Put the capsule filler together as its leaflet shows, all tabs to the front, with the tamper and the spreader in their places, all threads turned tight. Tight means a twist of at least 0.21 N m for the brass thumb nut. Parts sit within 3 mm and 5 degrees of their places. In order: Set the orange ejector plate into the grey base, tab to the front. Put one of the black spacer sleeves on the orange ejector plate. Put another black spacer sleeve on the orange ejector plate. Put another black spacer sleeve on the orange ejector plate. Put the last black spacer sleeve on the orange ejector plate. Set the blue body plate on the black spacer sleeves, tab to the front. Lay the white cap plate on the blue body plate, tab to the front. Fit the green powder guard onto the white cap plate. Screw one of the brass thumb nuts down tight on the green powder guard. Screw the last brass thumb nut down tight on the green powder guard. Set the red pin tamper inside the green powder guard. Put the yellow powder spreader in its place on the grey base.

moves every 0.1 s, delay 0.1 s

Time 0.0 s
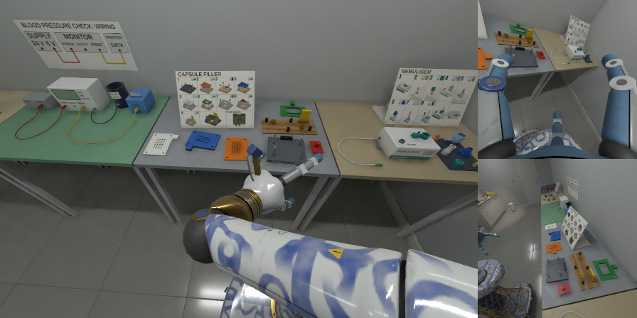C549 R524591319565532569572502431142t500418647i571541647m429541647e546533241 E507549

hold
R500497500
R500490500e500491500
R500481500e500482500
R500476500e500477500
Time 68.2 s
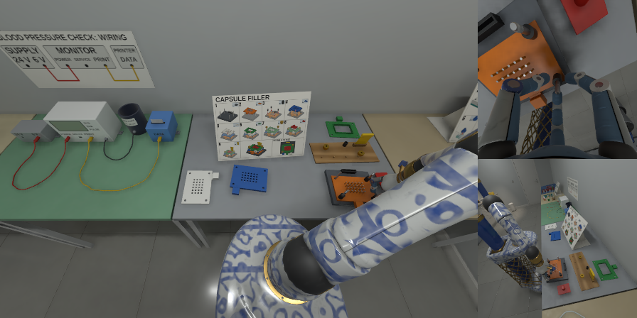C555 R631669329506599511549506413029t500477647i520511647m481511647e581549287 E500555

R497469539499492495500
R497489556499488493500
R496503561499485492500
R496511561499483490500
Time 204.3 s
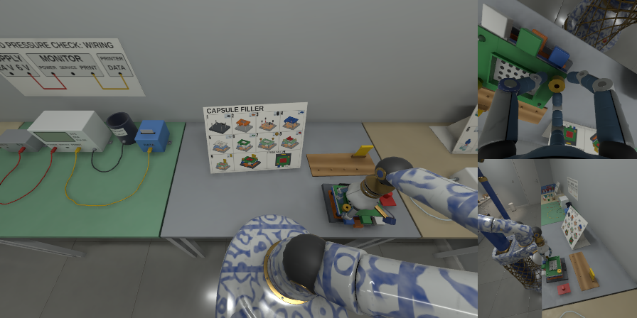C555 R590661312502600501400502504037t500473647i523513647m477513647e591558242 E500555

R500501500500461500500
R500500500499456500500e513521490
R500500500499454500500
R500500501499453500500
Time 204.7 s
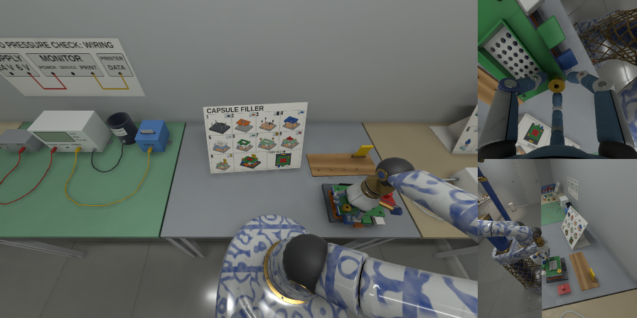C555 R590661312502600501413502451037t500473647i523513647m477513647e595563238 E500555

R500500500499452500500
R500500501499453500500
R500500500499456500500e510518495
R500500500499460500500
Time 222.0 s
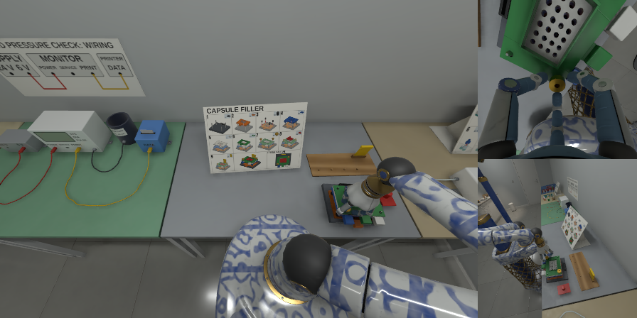C555 R590662312500600500496500400037t500474647i523514647m477513646e601576235 E500555

Rt500505500i495497500m504498500
Rt500505500i495497500m504498500
Rt500501500i495497500m504498500
Ri495497499m504498500
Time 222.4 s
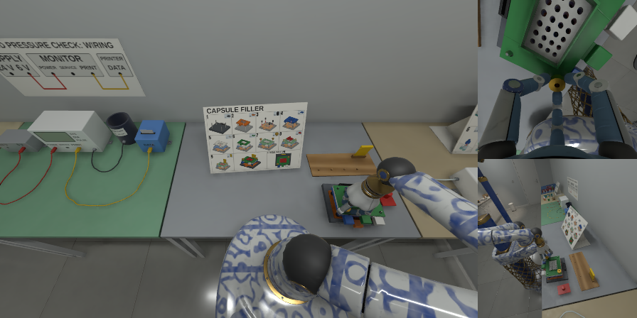C555 R590662312500600500495500400027t500479647i518511647m481511646e601576235 E500555

Rt500499499i499499499m504498500
Rt500502499i497498499m501500500
Rt500506498i492496497m505497498
Rt500509497i488494495m508495496
R500500500500504500500m508495495
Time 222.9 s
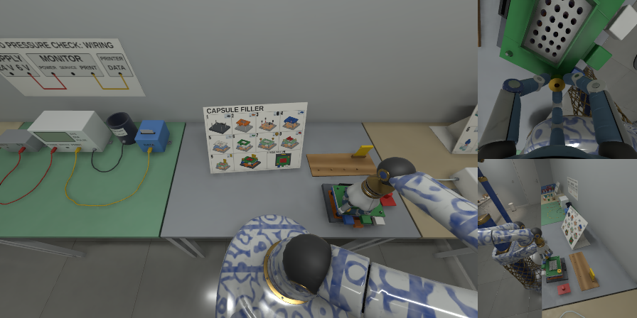C555 R590662312500600500495500400023t500479647i516509647m484509647e601576235 E500555

R500500500500523500500
R500499500500544500500m508496496e493485505
R500499500500555500500t500508497i489493494m509496496
R500499500500557500500t500509497i488493494m510495495
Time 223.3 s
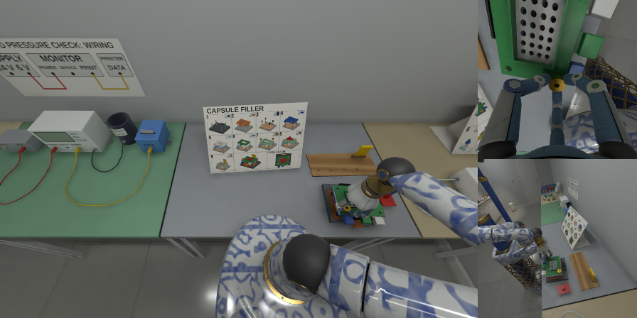C555 R590662312500600500455500411022t500479646i516509647m484509646e600573236 E500555

R500499500500557500500t500510496i487492493m512494494
R500499500500558501500e487479508
R500499499500558501500
R500499499500558500500
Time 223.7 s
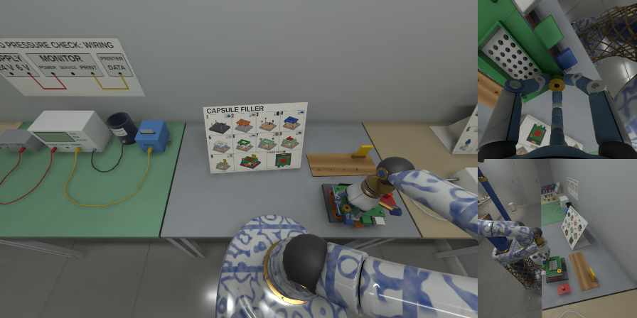C555 R590662312500600500404500473022t500480647i516509647m484509646e595563239 E500555

R500499499500557500500e484477513
R500499499500558500500
R500499499500558501500
R500499499500557500500e480479515
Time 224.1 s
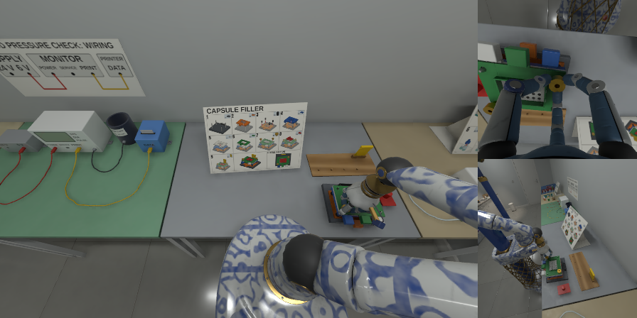C555 R590662312500600500415500552022t500480646i515510647m484509646e588554245 E500555

R500498499500558500500
R500498499500558500500
R500499499500558501500
R500499499501558501500e481485517
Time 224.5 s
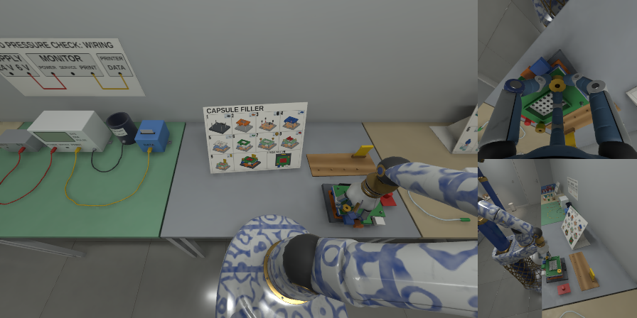C555 R590662312500600500481500598022t500481646i516510647m484510646e580545253 E500555

R500498499500558500500
R499498499500557500500
R500499500500558500500e483490516
R500498499500558500500i486490492m512492493
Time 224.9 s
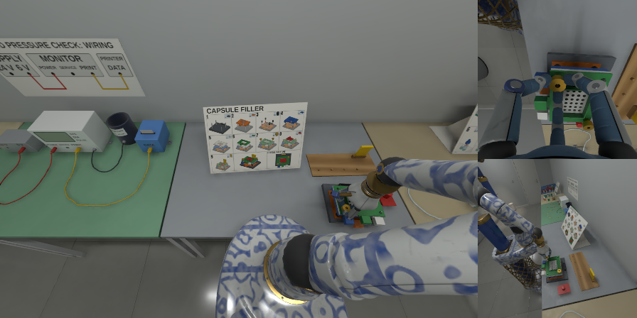C555 R590662312500600500559500580022t500481646i516510647m484510646e571539261 E500555

R500498499500558500500
R499498500500558500500
R499498500501557500500i485492492m511493494e489495511
R500498500501558500500
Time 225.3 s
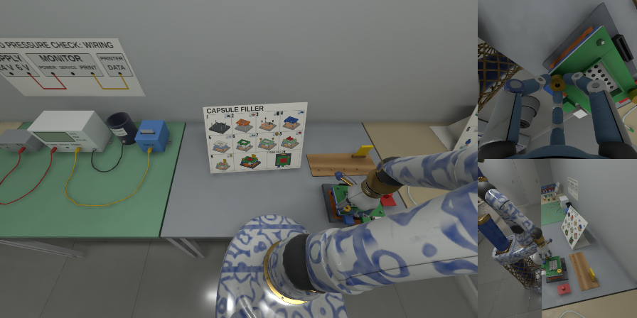C555 R590662312500600500600500510022t500480646i517509647m485510646e565536267 E500555

R500498500500557500500
R500498500500558500500
R500498500500557500500e491498507
R500498500500558500500
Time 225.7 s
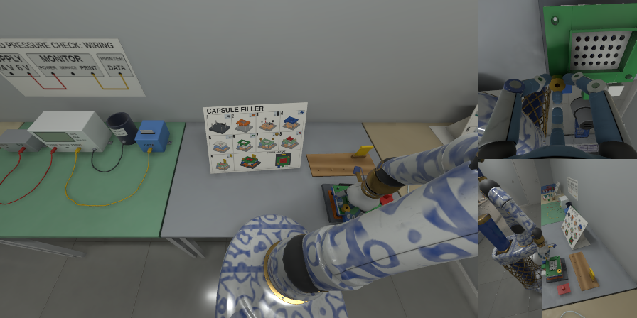C555 R590662312500600500575500434022t500480646i516509647m485509646e562535272 E500555

R500498500500558500500
R500498500501558500500
R500498499501558500500
R501498499500554500500e495499504
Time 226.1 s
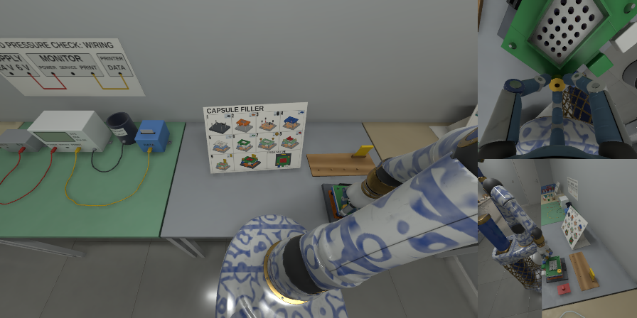C555 R590662312500600501502501400022t500480647i516509647m484509646e559534275 E500555

R501498500499535500500
hold
R500498499500502500500
hold
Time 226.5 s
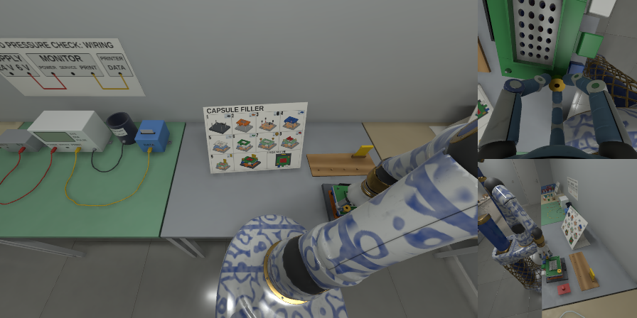C555 R590662312500600500461500408022t500480647i516509647m484509646e558534276 E500555

hold
Rt500507497i489494495m510496495
R500497500t500502499i496498498m503498498
R501497500500497500500t500499500i501500500m499500500
R501497500500492500500t500499500i501501500m499501500
R500498499500474500500t500498500i502501500m499501500
